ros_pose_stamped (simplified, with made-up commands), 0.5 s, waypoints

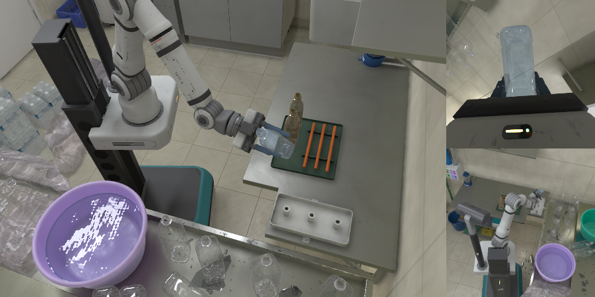R 578 -353 1112, 91 -40 -12, 41 76 51, 49. Camera 526 -988 1892, -10 62 -78, 99 7 -8
pose: {position: {x: 0.5778, y: -0.3527, z: 1.1124}, orientation: {x: 0.345, y: 0.666, z: 0.039, w: 0.660}}
gripper: {position: 0.0495}

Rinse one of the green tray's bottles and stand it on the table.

pose: {position: {x: 0.7142, y: -0.2287, z: 1.1216}, orientation: {x: 0.102, y: 0.727, z: 0.066, w: 0.676}}
gripper: {position: 0.0458}
